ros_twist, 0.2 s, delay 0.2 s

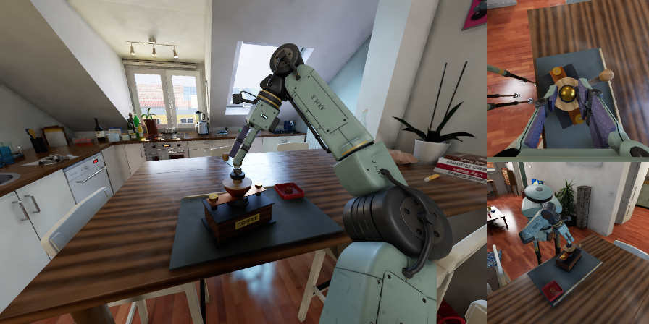R 656 129 224, -14 46 -88, 95 30 0, 35. Base. Head 13 19. Camera 247 21 351, 92 21 -32, 22 -97 0

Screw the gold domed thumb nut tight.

twist: {linear: {x: -0.006, y: 0.001, z: -0.001}, angular: {x: -0.01, y: 0.01, z: -1.76}}
gripper: {position: 0.018}
cmd_vel: {linear: {x: 0.000, y: 0.000}, angular: {z: 0.00}}
head: {pan: 0.00, tilt: 0.00}
